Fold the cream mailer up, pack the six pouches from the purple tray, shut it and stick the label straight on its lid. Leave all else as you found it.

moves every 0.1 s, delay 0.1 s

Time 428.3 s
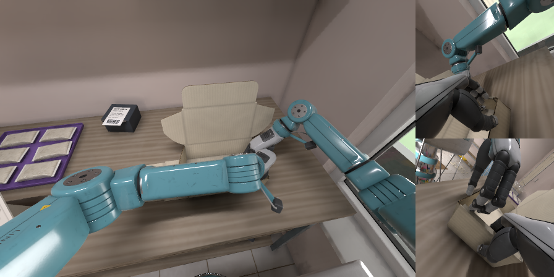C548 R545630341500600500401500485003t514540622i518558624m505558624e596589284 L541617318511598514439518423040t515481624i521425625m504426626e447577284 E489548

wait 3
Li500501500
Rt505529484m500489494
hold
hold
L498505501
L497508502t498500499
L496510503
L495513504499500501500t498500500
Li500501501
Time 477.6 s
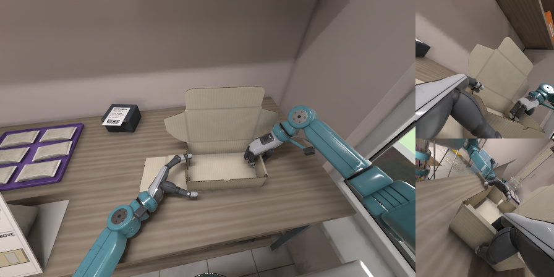C548 R545633340500600500400500493003t516535623i522553625m505553624e598590281 L488622322597513520517518403096t515517621i521390622m504387622e426614221 E489548

L501468498501502505500m500502501
L503469499503504509500
L502479500503503506500
L501492499501501502500e490495506
L501498499
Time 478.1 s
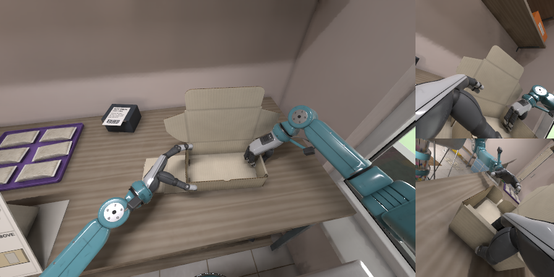C548 R545633340500600500400500493003t516535623i522553625m505553624e598590281 L489609321596521517512522403096t515517621i521390622m504388623e410608227 E489548

hold
hold
L506497501503503506500t500498501i500501501m501503501
L511493502505505513500t500493503i500506503m501509502
L513493503506506516500t500489504i500511504m500513502
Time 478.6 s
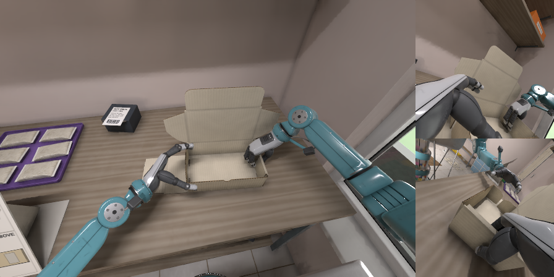C548 R545633340500600500400500492003t516535623i522553625m505553624e598590281 L490608321596524516510524403096t515517621i521390622m504389623e409607229 E489548

L513494503506506517500t500490503i500512503m500511501
L513495502506506517500t500492501i500509501m500510500
L514494501507506516500i500510500m500512500
Rm499490495 L515495499506507516500t500496500i500510500m500512501
L516496498506506516500t500492500i500511500m500512500
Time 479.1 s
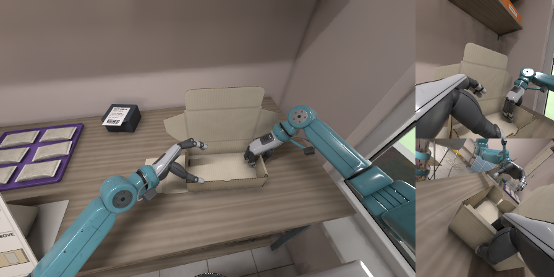C548 R545633340500600500400500492003t516535623i522553625m505553624e598590281 L497606322586551510490536407082t515503624i521406626m504407625e413607237 E489548

L517497497506506516500t500487500i500511500m500512500
L519497495506506516500t500488500i500510500m500511500
L521498493506506516500t500489500i500505500m500505500
L522499491507507516500t500489500i500505500m500503500
L524501489507507516500t500496500i500504500m500502500
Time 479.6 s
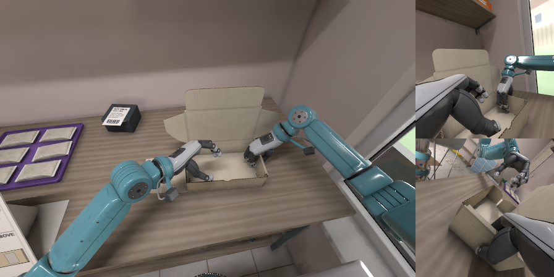C548 R545633340500600500400500492003t516535623i522553625m503553624e598590281 L506605320568573508468540414051t515489624i521422626m504424625e418606246 E489548

L526502487506506516500t501485498i500513498m500507499
Ri497475486 L527501485506506516500t500498500i500502500m500501500
L527502484506506516500t500492499i500504499m500502499
L528503484506506516500t499504501i500495501m500497501
L529503484506506516500m500498500
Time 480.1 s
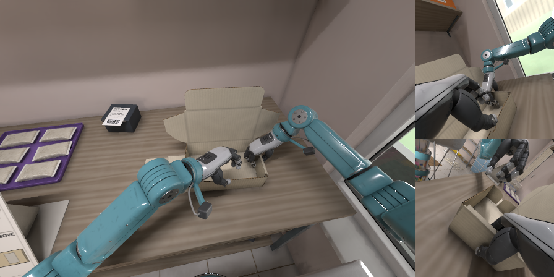C548 R545633340500600500400500492003t515535623i521553625m503553624e598590281 L519607312545589512447537424034t516478624i521429625m504428625e428605254 E489548

L531506484506506516500
L533510485506506515500m500499500e526489519
L533520491504505510500e517485522
L529529498502502505500e509484521
L517530502e501488515
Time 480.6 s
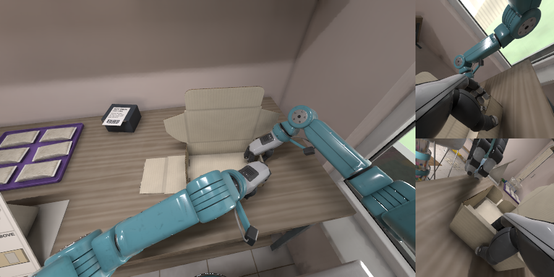C548 R545633340500600500400500492003t515535623i521553625m503553624e597590281 L534612305521596518430528434040t515481625i521426626m504426625e442600263 E489548

L506526503e495493509
L500516502
hold
L500501500
hold
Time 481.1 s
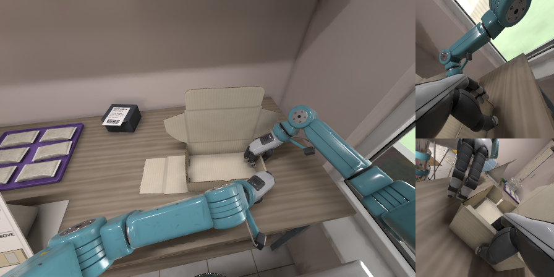C548 R545633340500600500400500492003t515535623i521553625m503553624e598590281 L539623306520596519430528434040t515481625i521426626m504426625e441597267 E489548

L500500501
L500499503e499496505
L500499505e499493508
L500500505e499492508
L500500506e499492508
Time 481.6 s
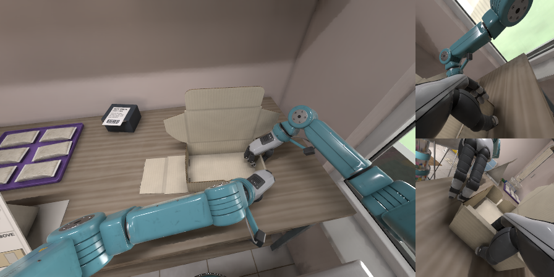C548 R545633340500600500400500492003t515535623i521553625m503553624e598590281 L539623307520596519430528434040t515481625i521426626m504426625e441596269 E489548

L499501507e499492508
L499501507499499501500m499498500e499492508
L500501507e500492508
L500501506e499493507
L499501505500499500500m499497501e499495504
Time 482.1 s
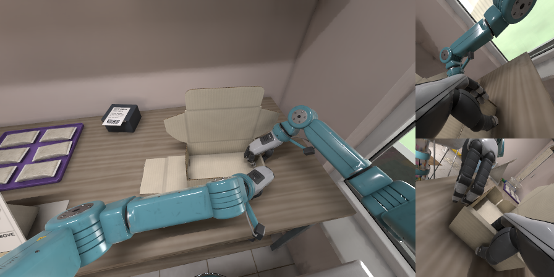C548 R545633340500600500400500493003t515535623i521552625m502553624e597590281 L539623310520596519430527434039t515481625i521426626m505428624e441591273 E489548

Lm499495501
hold
Rt504534483i498474485
Lm499494502
Lm498493502
L498501502t500501500i500498500m498492502
L499495496t500507500i500492500m498485501e499494506
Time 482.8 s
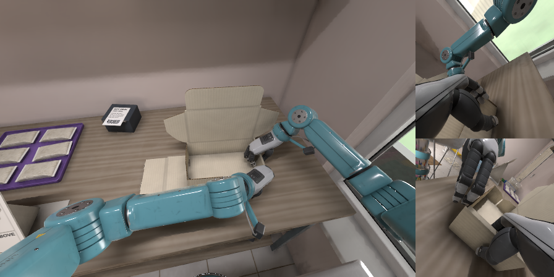C548 R545633340500600501400500493003t514535623i520552624m502553624e597590281 L540623310520596519430528434040t515481625i521426626m504427625e440590274 E489548

L500487493t500510500i500490500m498481500e499488511
L500478500497497502500m499484499e504483514
L500474511496495504500m500492499e509475519
L500483521494492505500m501504500e512471520
L499495526493491506500m501508500e514472517
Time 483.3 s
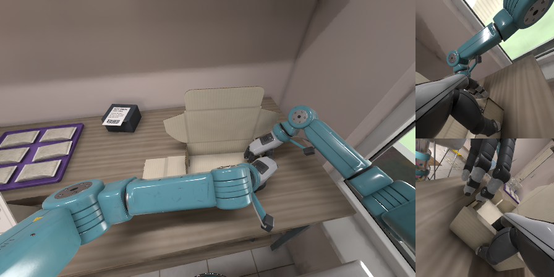C548 R545633340500600500400500492003t514535623i520552624m502553624e598590281 L539613312516597516433523429064t515491625i521416626m503407625e442583280 E489548

L499503520495494504500m501507500e510481511
L500507511e504490505
L500505505500499500500e501496502
hold
Lm500501500
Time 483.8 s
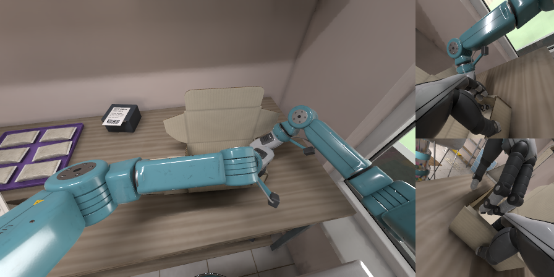C548 R545633340500600500400500492003t514535623i520552624m502553624e598590281 L539615319510599511438515423061t515491625i521416626m504415626e446574285 E489548

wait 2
L499503500
L499506500
L499508500
L499507500
L498507501
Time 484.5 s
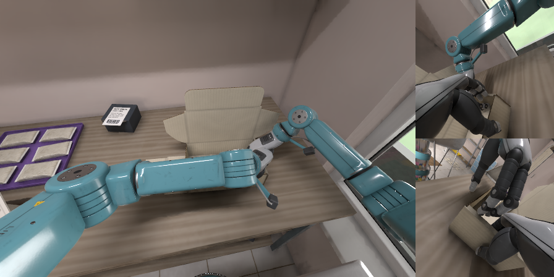C548 R545633340500600500400500492003t514535623i520552624m502553624e598590281 L539617319510599512438515423060t515491625i521416626m504416626e446575285 E489548

L497509502
L496512502
L496514503
Li499500500
hold
